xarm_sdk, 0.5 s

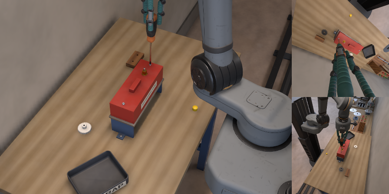R 466 -208 314, 1 0 -100, -96 27 -1, 31. Base. Camera 70 694 1059, 28 -61 -74, -91 -42 0
arm.set_servo_cartesian([466.0, -207.9, 313.8, -179.7, 0.3, -106.0])
arm.set_gripper_position(206)
base.move(0.0, 0.0, 0.0)

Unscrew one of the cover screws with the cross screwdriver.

arm.set_servo_cartesian([469.2, -208.7, 311.9, -180.0, -0.4, -37.7])
arm.set_gripper_position(131)
base.move(0.0, 0.1, 0.0)
